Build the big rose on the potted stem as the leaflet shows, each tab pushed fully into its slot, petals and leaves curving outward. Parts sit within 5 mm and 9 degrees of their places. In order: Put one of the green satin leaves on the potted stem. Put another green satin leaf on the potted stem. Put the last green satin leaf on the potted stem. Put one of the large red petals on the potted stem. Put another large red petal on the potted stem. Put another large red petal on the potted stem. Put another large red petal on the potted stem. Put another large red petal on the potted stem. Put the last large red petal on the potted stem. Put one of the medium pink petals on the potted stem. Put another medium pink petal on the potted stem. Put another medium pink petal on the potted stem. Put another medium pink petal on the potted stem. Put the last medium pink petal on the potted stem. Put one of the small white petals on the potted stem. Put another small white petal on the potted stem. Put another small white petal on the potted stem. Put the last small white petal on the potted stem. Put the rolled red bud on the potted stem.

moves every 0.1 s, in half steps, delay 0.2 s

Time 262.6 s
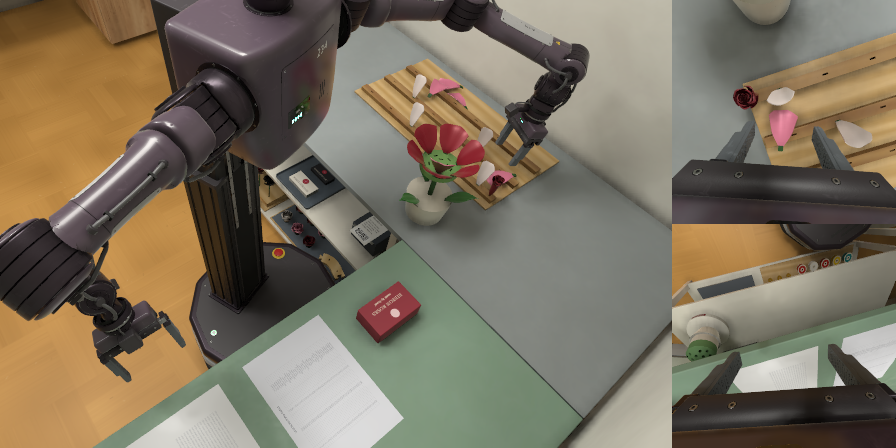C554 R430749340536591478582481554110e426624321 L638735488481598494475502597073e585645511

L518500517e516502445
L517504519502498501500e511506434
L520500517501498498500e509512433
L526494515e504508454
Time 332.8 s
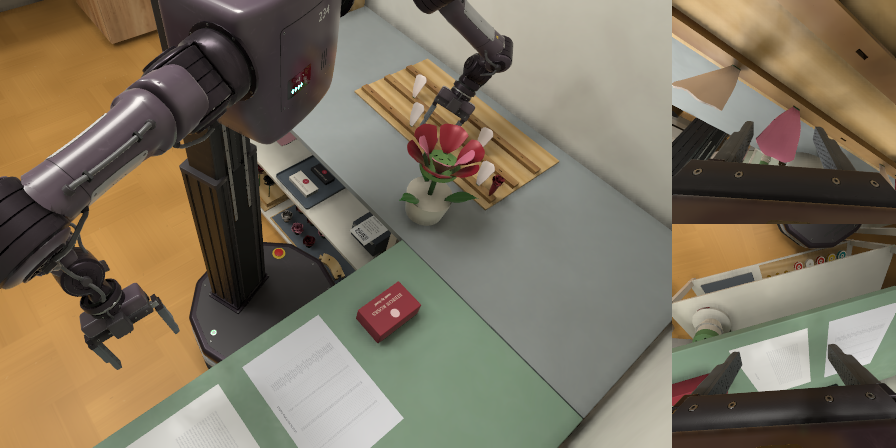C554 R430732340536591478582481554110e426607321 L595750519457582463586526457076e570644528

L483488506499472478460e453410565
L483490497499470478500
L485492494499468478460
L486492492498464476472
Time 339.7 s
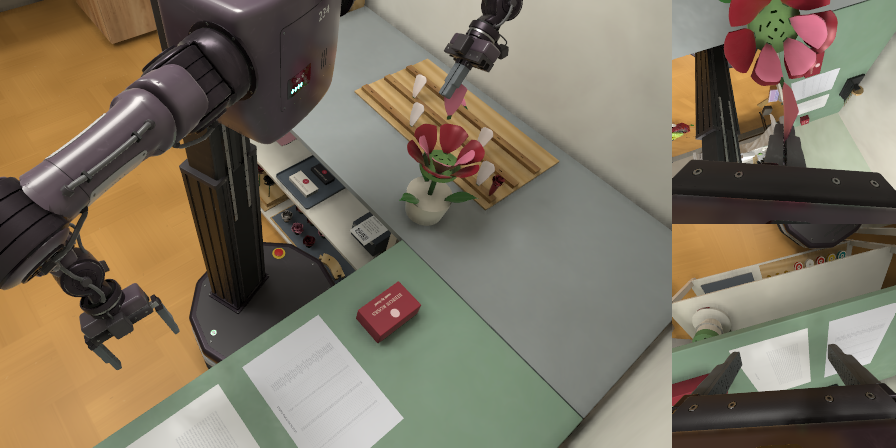C554 R430732340536591478582481554110e426607321 L575673466454569444545464418002e554562522

hold
L500500504
hold
hold
hold
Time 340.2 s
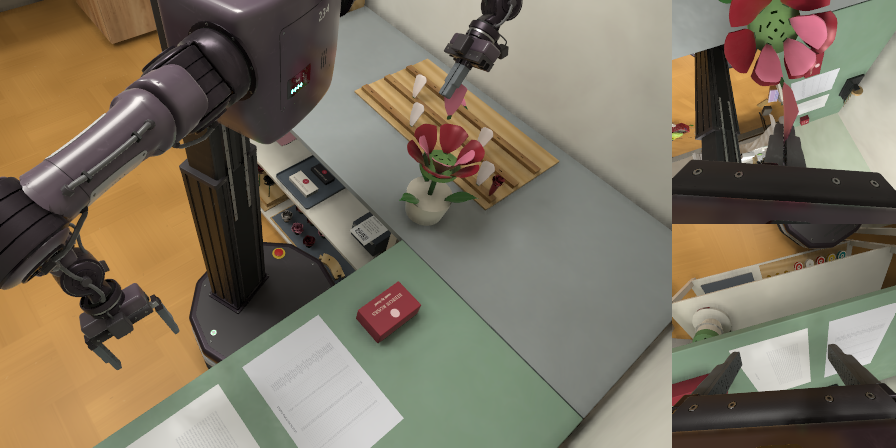C554 R430732340536591478582481554110e426607321 L575673466454569444545464418002e554562522

R499504502 L499504502
R499516502e500516500 L499516502e500516500
R498532499e503532499 L499532502e498534499
R497544501e500544500 L497544501e500544500
R499548502e497548501 L497550501e504546500
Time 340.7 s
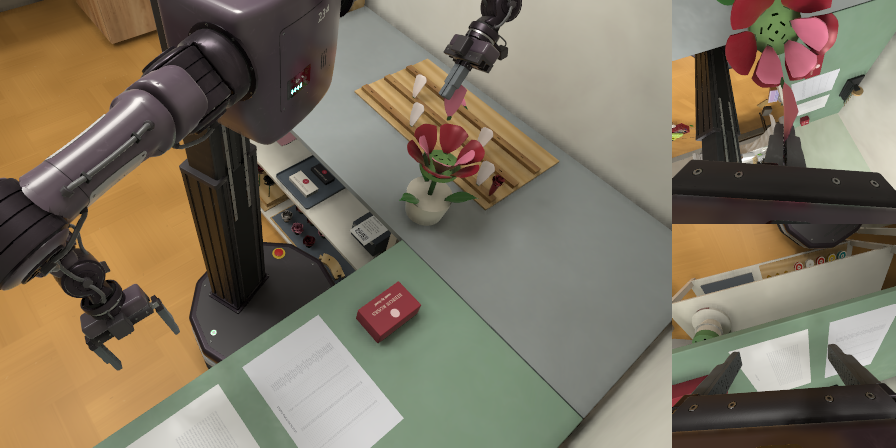C554 R430734340536591478582481554110e425609321 L575675466454569444545463418002e554563522

R499548502e497546501 L499548502e504546500
R499544502e500544500 L499542502e502544501
R499534502e503538499 L498534503e496538500
R499520502e506524497 L498520503e491526499
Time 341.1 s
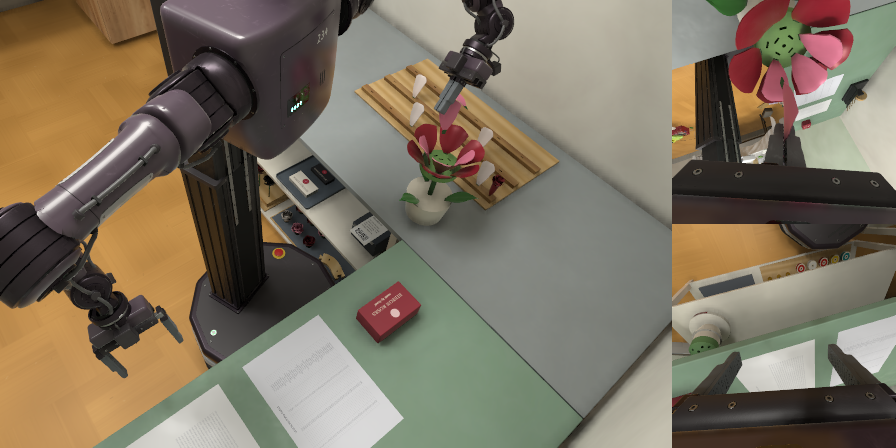C554 R430744340536591478582481554110e425619321 L575685466454569444545463419002e555574522

hold
hold
hold
R499500502
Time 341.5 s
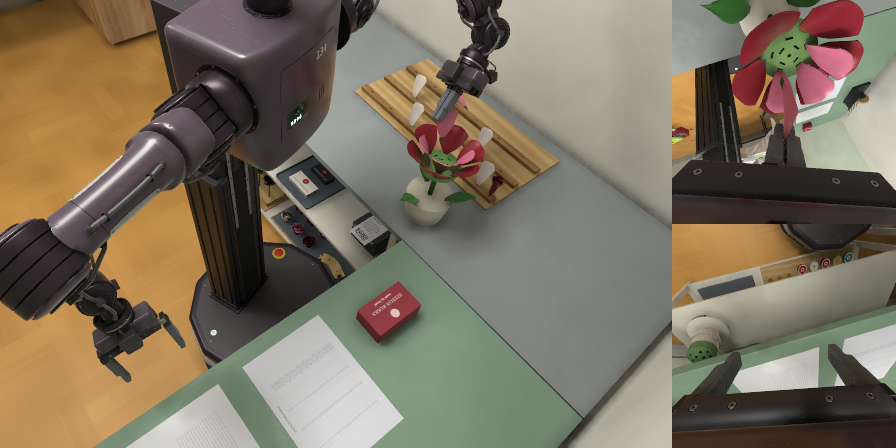C554 R430749340536591478582481554110e426625321 L575690466454569444545464419002e553579522

hold
L498510499
L498528499e516522516
L497538501501498498500e518530520
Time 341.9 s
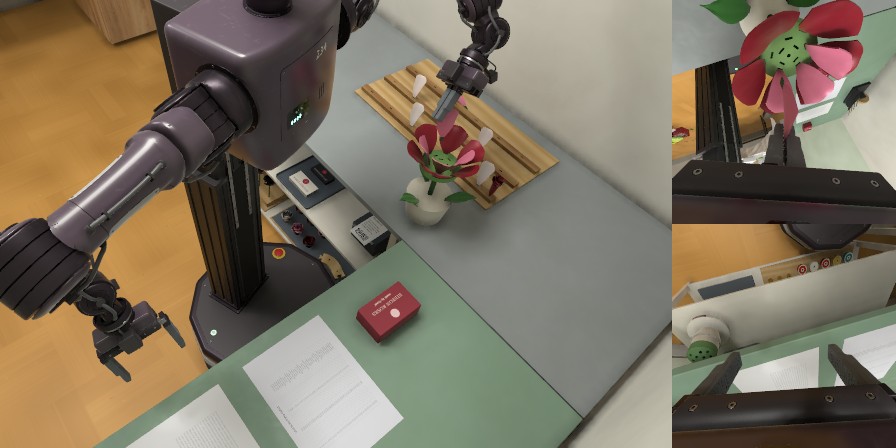C554 R430749340536591478582481554110e426625321 L575691466454569444545463419002e554579522

L498538503
L496528502
hold
hold
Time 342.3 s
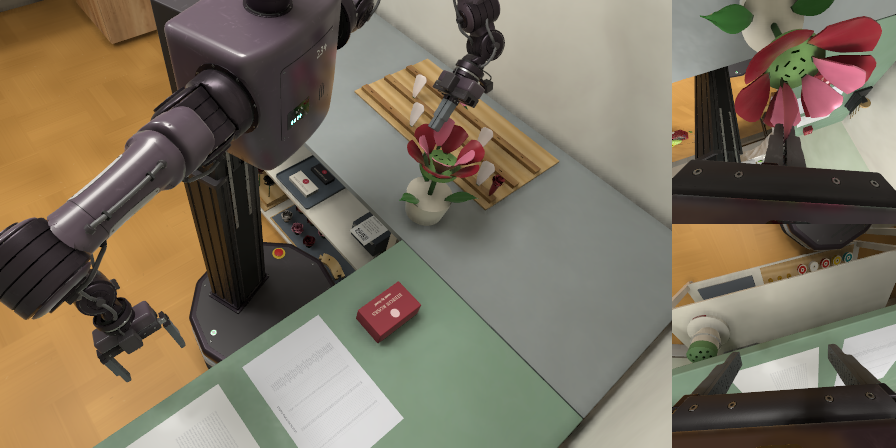C554 R430749340536591478582481554110e426625321 L575698466455569444545464419002e558584524

hold
hold
L499510502499506497500
L498520503499510495500
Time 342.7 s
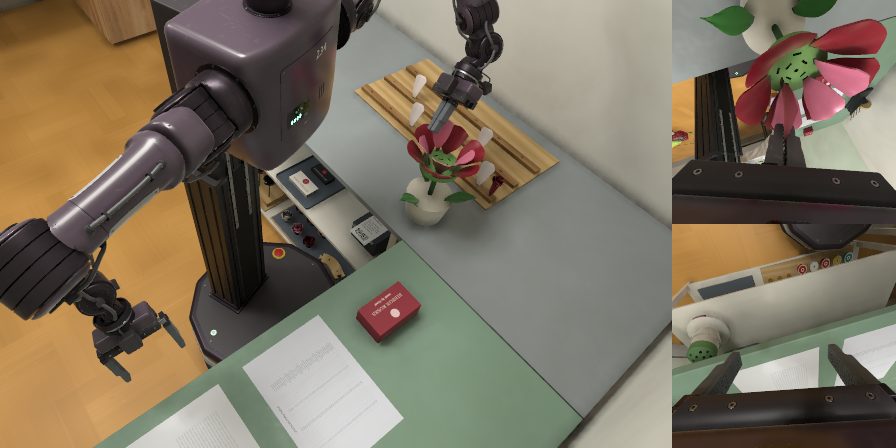C554 R430749340536591478582481554110e426625321 L575699466455570444545464419002e559585524

L499522502500506496500
L499518502
L496510502
hold
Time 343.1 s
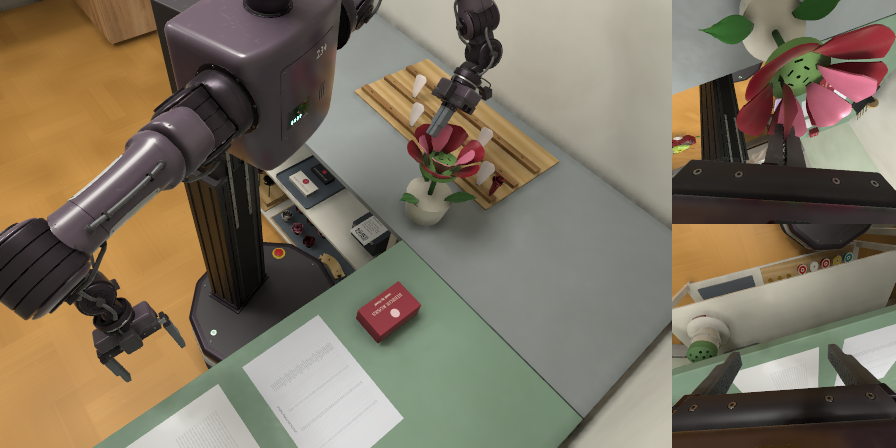C554 R430749340536591478582481554110e426625321 L575703466454571446541462417002e561586523

hold
hold
L499504502
L499510502
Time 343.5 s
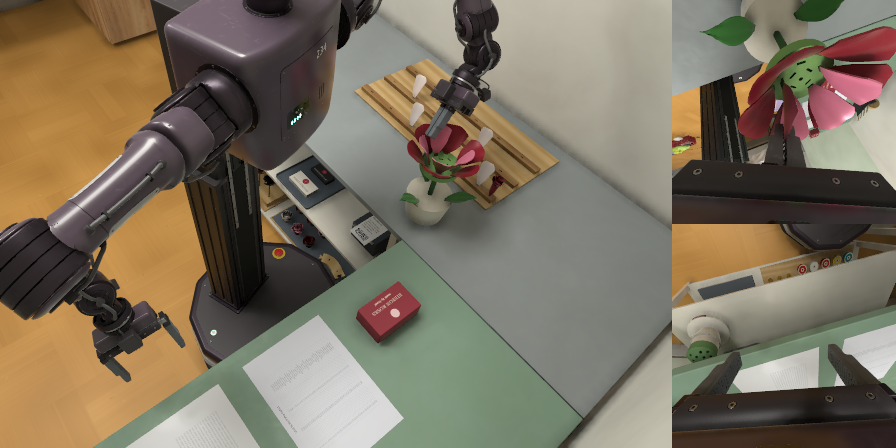C554 R430749340536591478582481554110e426625321 L575704466455571446541462417002e562587523

L499512502
L499510502
hold
hold
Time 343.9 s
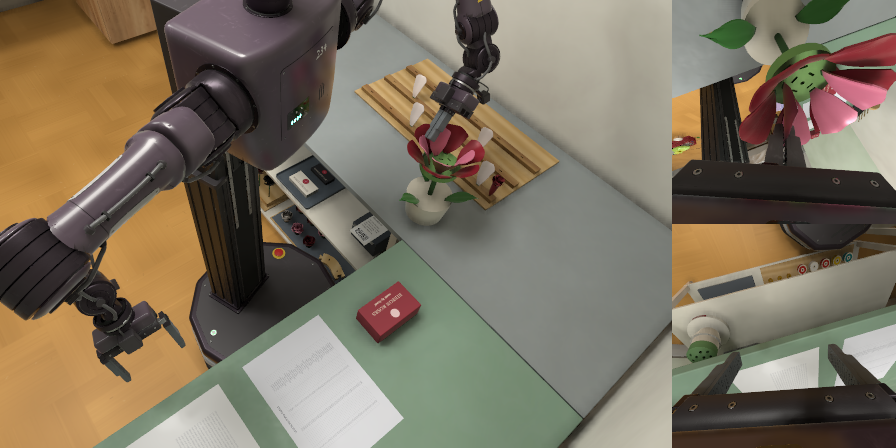C554 R430749340536591478582481554110e426625321 L575706466454571446541462417002e563589523

hold
L499500502500500500526
hold
hold
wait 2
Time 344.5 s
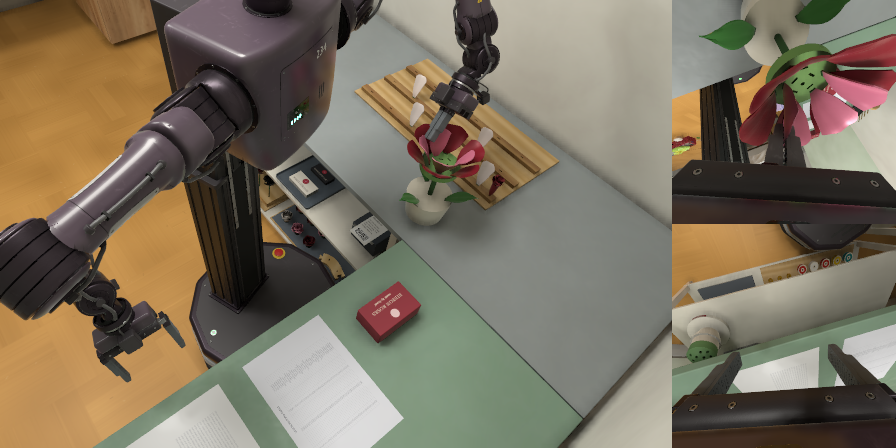C554 R430749340536591478582481554110e426625321 L575706466455571446540462417004e564589523

hold
L500496504
L506484513
L516472521
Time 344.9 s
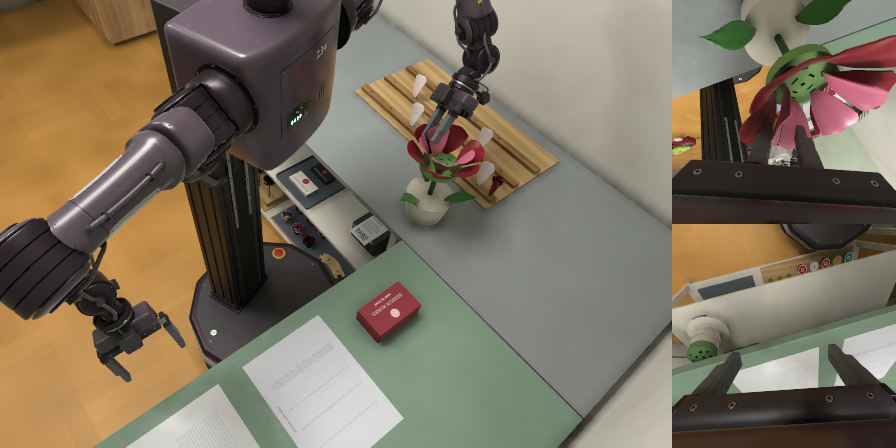C554 R430749340536591478582481554110e426625321 L575706466455571446540462417028e564589523

L520466525
L521466528
L521468531503494502500
L523474539508484502472
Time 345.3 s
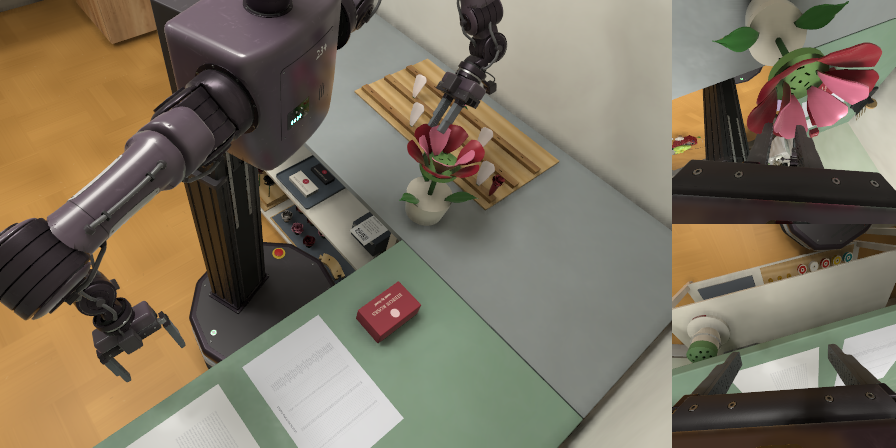C554 R430749340536591478582481554110e426625321 L578700471455571446540462417028e560586523

L525490552516466505500e472488512
L528508563523450509500e475494515
L530520568525442512500
L528524567525442512500
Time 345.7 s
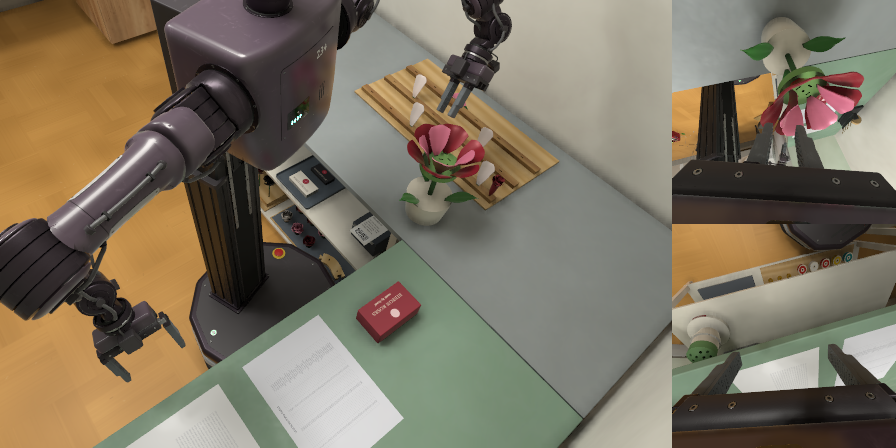C554 R430749340536591478582481554110e426625321 L585697480463575445557471423021e554582525

L527526565522442513500
L525528564520440514500
L525528564520440514500
L525528564520440514500
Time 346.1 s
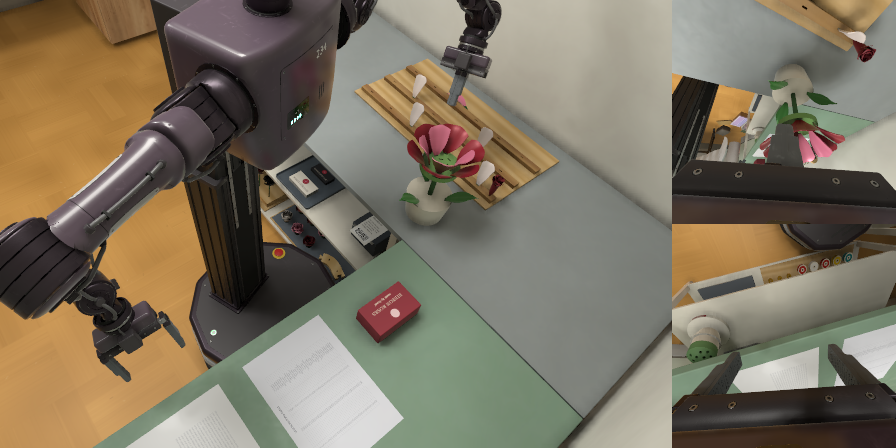C554 R430749340536591478582481554110e426625321 L591701493479581446585488449000e550584531

L524530562517438515500
L522530561514438515500e494516518
L522530561514440515500
L523530564514438515500
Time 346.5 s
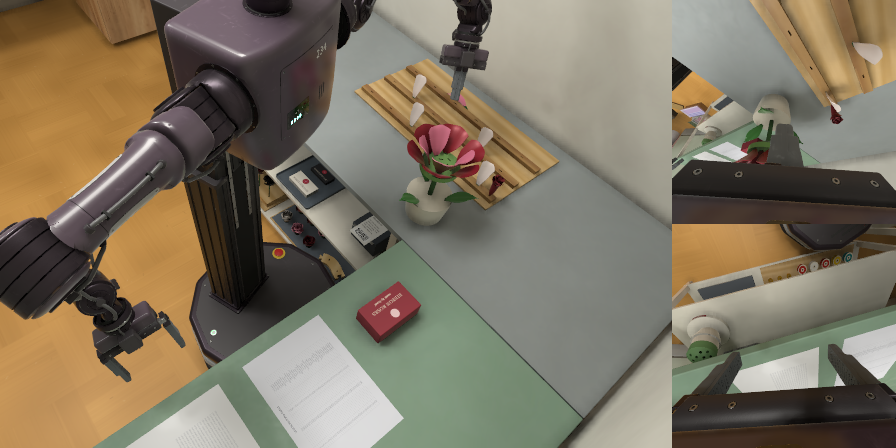C554 R430749340536591478582481554110e426625321 L597709509496588452600505499000e546588537

L522530561513438514500
L519532562510438515500
L519532562510438515500
L519532562510438515500
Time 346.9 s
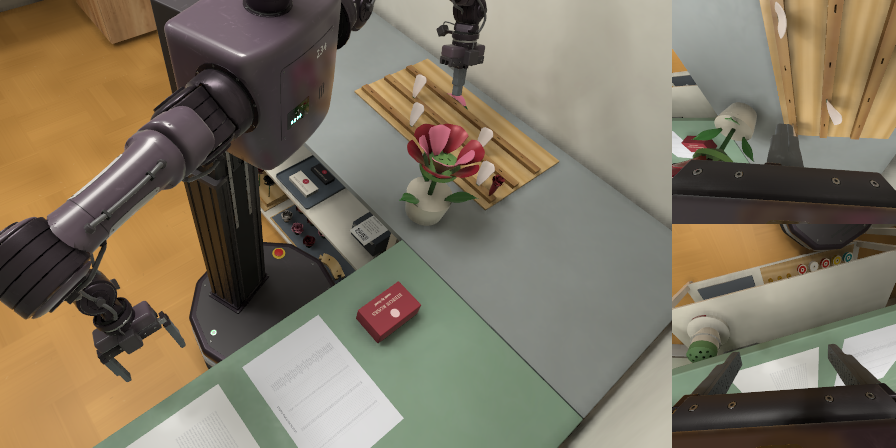C554 R430749340536591478582481554110e426625321 L603716522506592461588514546000e546592541

L519534562510438515500
L518534561510438515500
L518534561510438515500
L518536561510438515500
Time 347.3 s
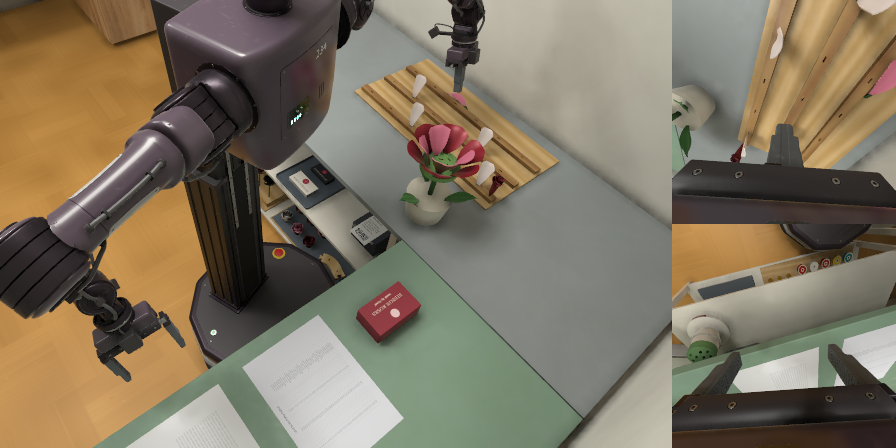C554 R430749340536591478582481554110e426625321 L608724536511595472554518582000e547600545

L519536559508438514500
L518536561510438515500
L515538562511438513500
L513542561511438513500
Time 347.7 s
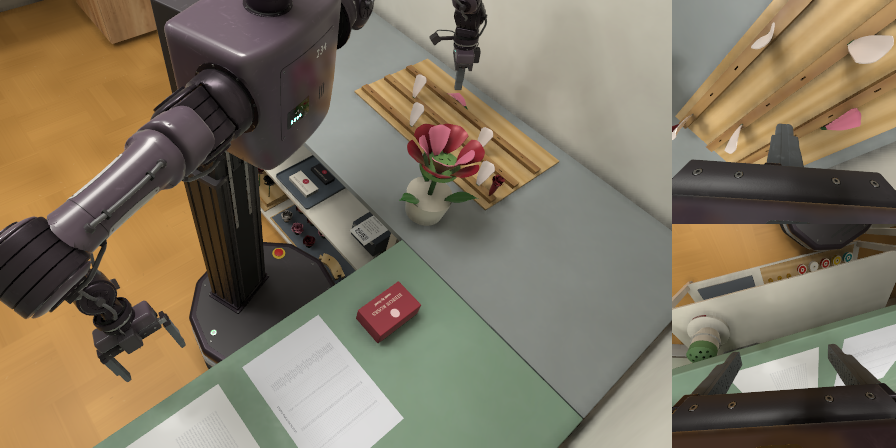C554 R430749340536591478582481554110e426625321 L612732550510598484506516599000e550609547

L516544560511438513500
L515546557511440513500
L512546547510454511500
L504540533508468507500
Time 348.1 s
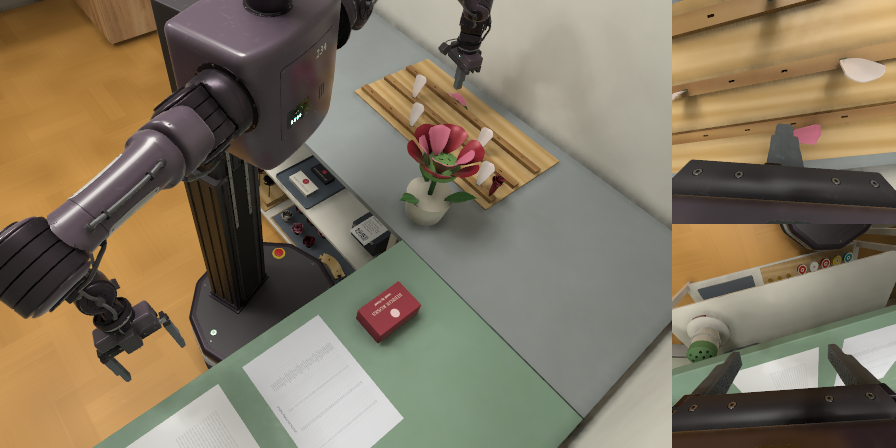C554 R430749340536591478582481554110e426625321 L616742564504600495458506591000e555624548

L498524515502484504500
L498504503502496501500
hold
hold
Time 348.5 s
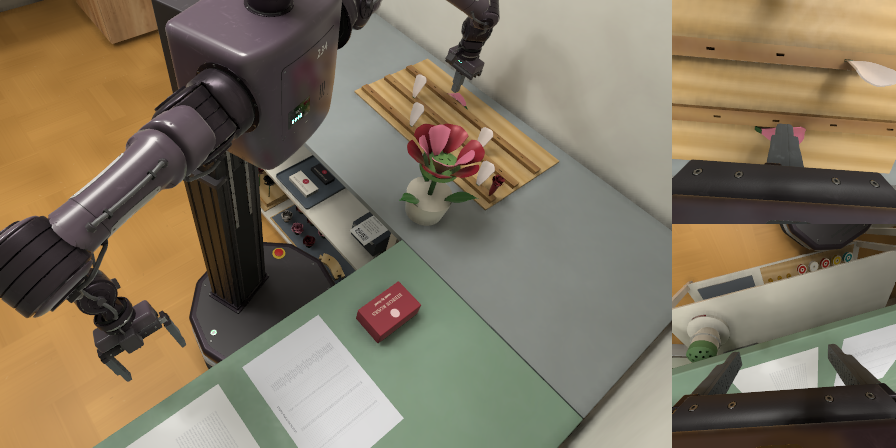C554 R430749340536591478582481554110e426625321 L618750569499600499440500580000e559640546

hold
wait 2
L498498496
hold
hold
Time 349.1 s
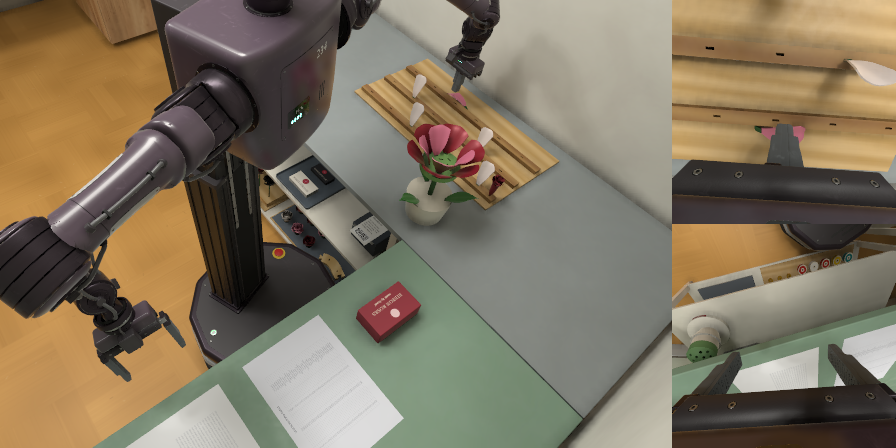C554 R430749340536591478582481554110e426625321 L618749569499600500440500580000e559640546

hold
L498520499
L499540497
L501542498499498497500
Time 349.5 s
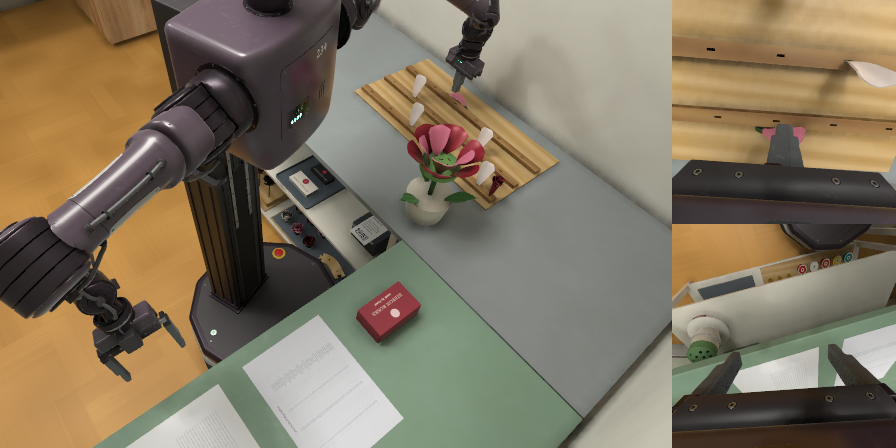C554 R430749340536591478582481554110e426625321 L618749569499600500440500580000e558640546

L501532503
L501524505
L506516506
L515508511
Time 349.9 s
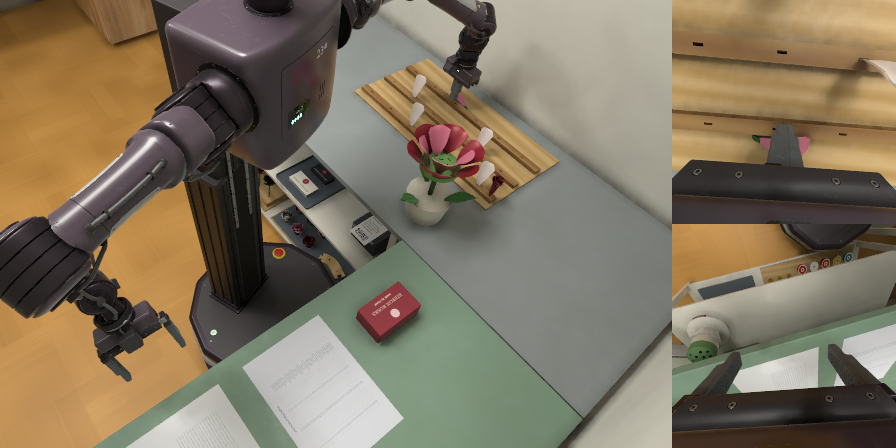C554 R430749340536591478582481554110e426625321 L618758569500600500440501580000e560648544

L517504515
L512502512499500502500
L513490510
L510474506501500498500e507488500
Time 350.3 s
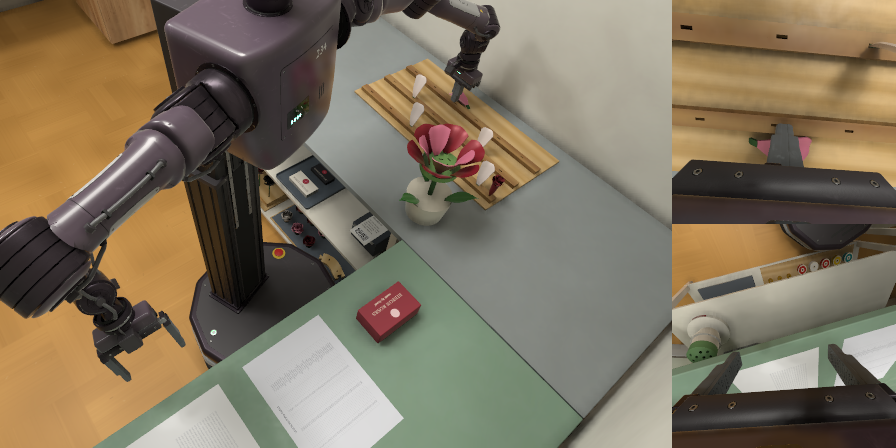C554 R430749340536591478582481554110e426625321 L621761571500600500440501580000e565656537

L496466502e473466547
L494454503e464458553
L497446501e473456542
L499458497
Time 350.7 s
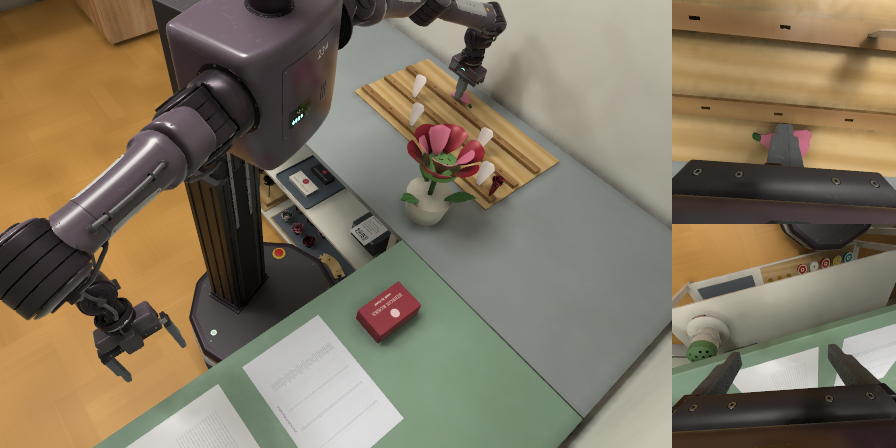C554 R430749340536591478582481554110e426625321 L623757572500600499440501580000e567655535

hold
hold
hold
hold
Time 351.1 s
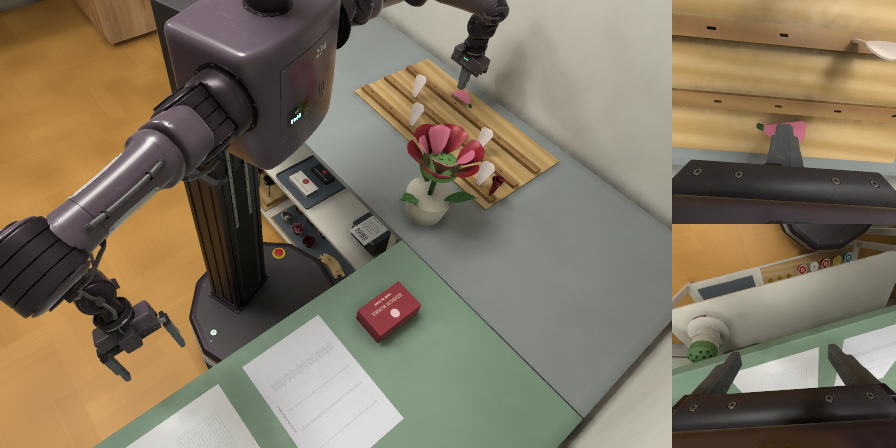C554 R430749340536591478582481554110e426625321 L623749572500600500440501580000e563648541

hold
L496496500
L496496500
hold
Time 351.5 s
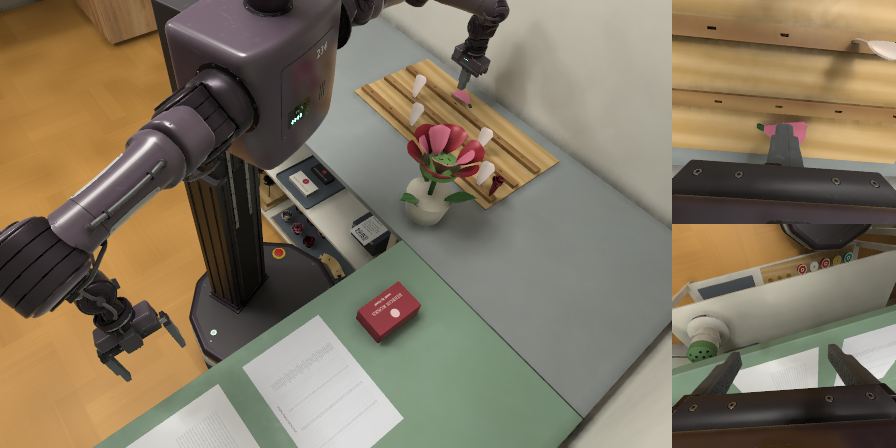C554 R430749340536591478582481554110e426625321 L623749572500600499440501580000e563648541

hold
L497472501500500500540
L497444501500500500540
L496420500500500500540
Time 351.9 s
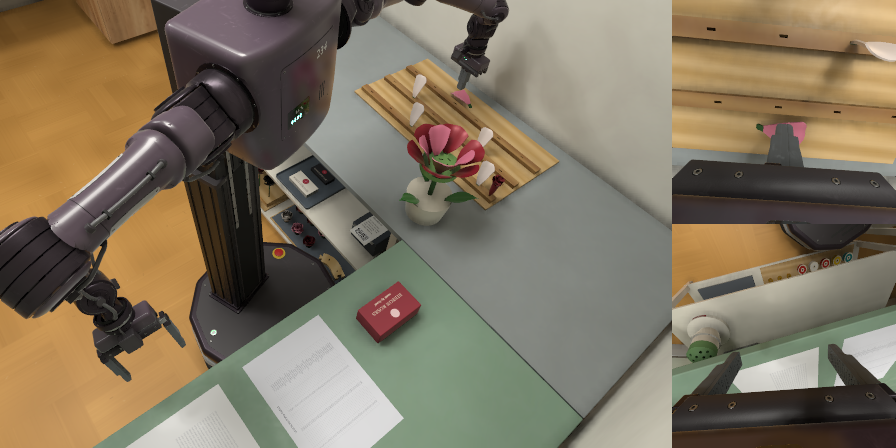C554 R430749340536591478582481554110e426625321 L623749572500600499440501580000e563648541

L497408498500500500540
L497404498500500500532
L497412498
L497430501
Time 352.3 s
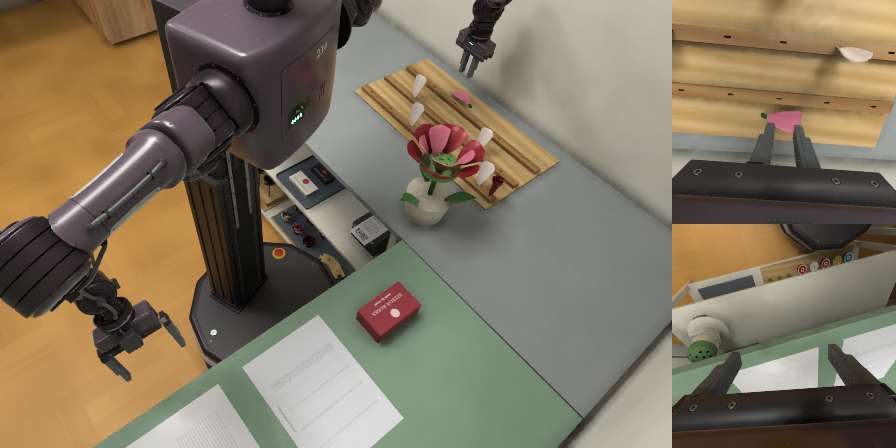C554 R430749340536591478582481554110e426625321 L623733573500600500440500580030e559636546

L498448499
L497472498
hold
L497500501
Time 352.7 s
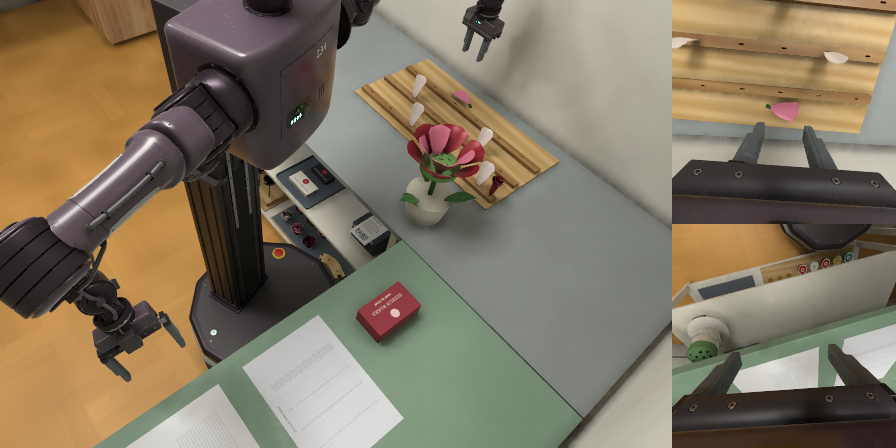C554 R430749340536591478582481554110e426625321 L623717572500600500440500580048e556628548

hold
hold
hold
R497508501e500508500 L496504500e497502501
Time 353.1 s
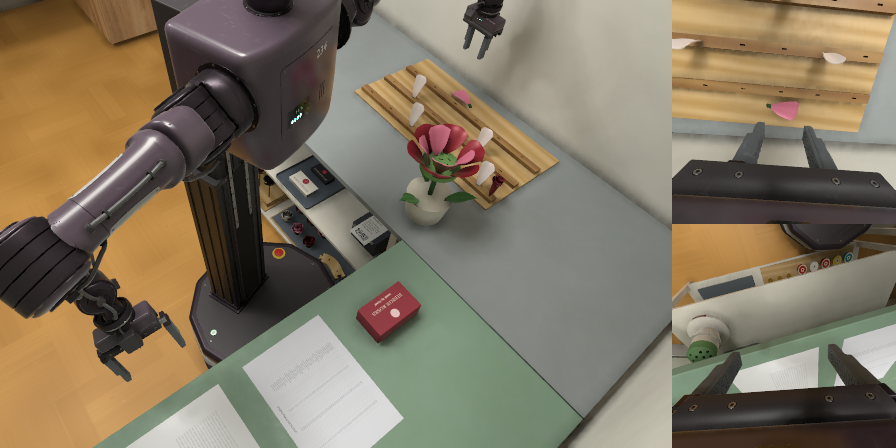C554 R430749340536591478582481554110e426625321 L623716573500600499440501580048e556628548

R497520501e500520500 L496516500e497514501
R498532499e500532500 L498530499e500532500
R498542499e500540500 L500538500e500542500
R498550499e497548501 L498550499e500546500
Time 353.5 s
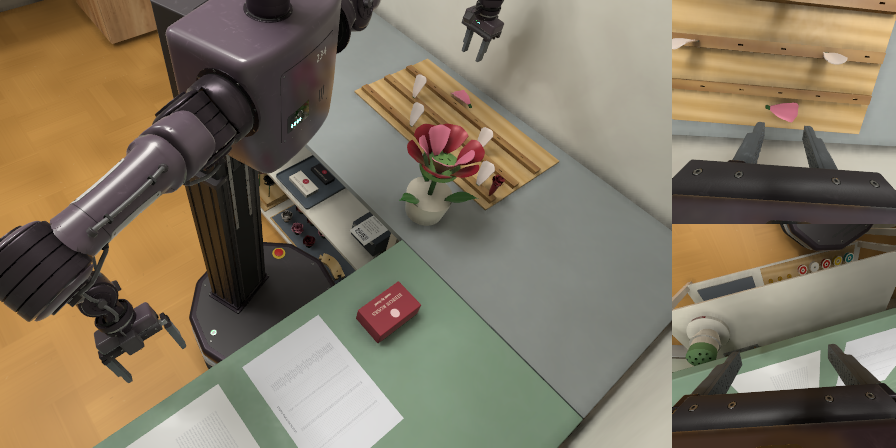C554 R430751340536591478582481554110e426627321 L622719573500600499440500580048e556629548

R498554499e495552501 L498554499e500548500
R497552501e496550502 L497548498e500548500
R497544501e500544500 L497540501e499544502
R497540501e503540499 L497538501e499540502
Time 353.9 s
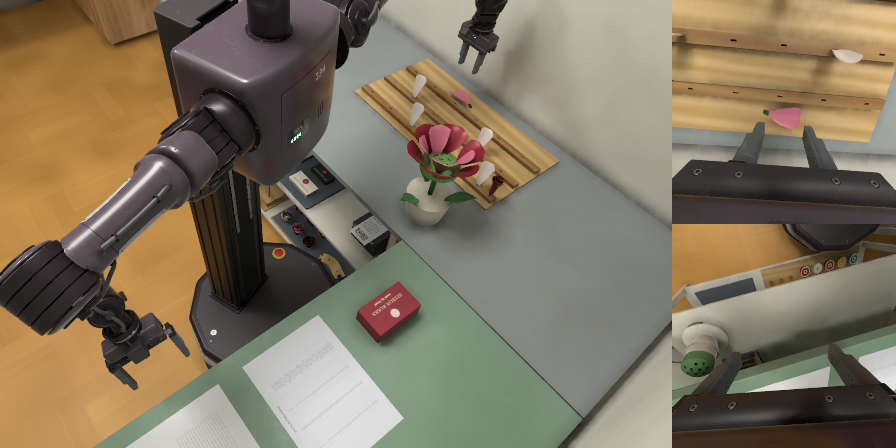C554 R430764340536591478582481554110e425637321 L623731573500600499440500580048e556640548

R498542499e500542500 L497540501e499542502
R498544499e500542500 L498540499e500542500
R497542501e500542500 L498540499e499542502
R497540501e501542498 L497540501e499542502
